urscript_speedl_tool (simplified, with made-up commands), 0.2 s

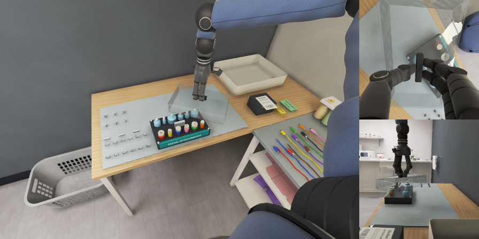R 103 551 686, 0 100 1, -32 1 -95, 10, tips 0 -17 176, 15 16 178, -15 15 178. Camera 758, 0 73 68, 100 0 0

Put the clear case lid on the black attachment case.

speedl(in_tool([-0.128, 0.150, 0.000, -0.02, 0.02, -0.98]), a=5)
rq_move(255)
set_thumb([0.000, 0.000, 0.000])
set_index([0.000, 0.000, 0.000])
set_middle([0.000, 0.000, 0.000])
